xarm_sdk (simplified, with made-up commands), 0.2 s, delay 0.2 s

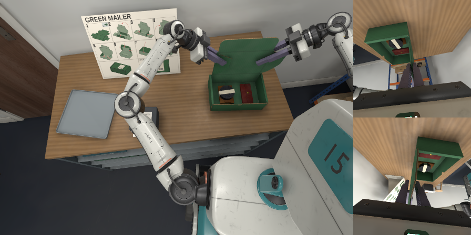R 585 -24 178, -9 76 -64, -99 -11 0, 23. L 566 128 179, 8 -76 -65, 99 10 0, 8. Base. Camera 46 234 819, 35 9 -93, 11 -99 -5
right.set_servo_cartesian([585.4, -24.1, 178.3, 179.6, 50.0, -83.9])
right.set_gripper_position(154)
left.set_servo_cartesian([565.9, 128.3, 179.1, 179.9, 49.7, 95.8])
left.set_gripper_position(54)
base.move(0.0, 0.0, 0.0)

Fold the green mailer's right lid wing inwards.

right.set_servo_cartesian([586.9, -36.7, 178.8, 180.5, 50.1, -84.3])
right.set_gripper_position(336)
left.set_servo_cartesian([566.6, 128.4, 178.1, 179.8, 49.8, 96.0])
left.set_gripper_position(27)
